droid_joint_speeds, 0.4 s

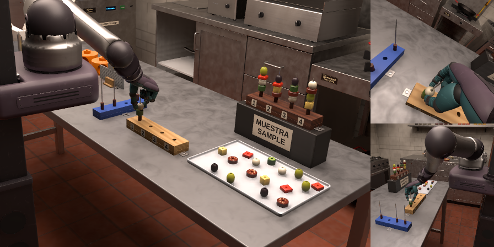R joints -78 83 -56 137 154 65 -84, 386 138 88, -2 21 -98, 99 11 0, 9, tips 15 31 124, 15 65 125, 7 45 62, -10 43 56, -22 42 51. Torso joints 854. Base. Camera -319 -1090 657, 54 74 -41, 82 -57 5

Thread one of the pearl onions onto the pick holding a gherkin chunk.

[0.50, 0.13, -0.27, -0.02, -0.28, 0.47, -0.14, 0.84, -0.001, -0.020, 0.001, 0.000, 0.012, 0.001, 0.000, -0.001, 0.008, 0.000, -0.006, 0.011, 0.002, -0.005, 0.005, -0.001, 0.000, 0.000, 0.000]
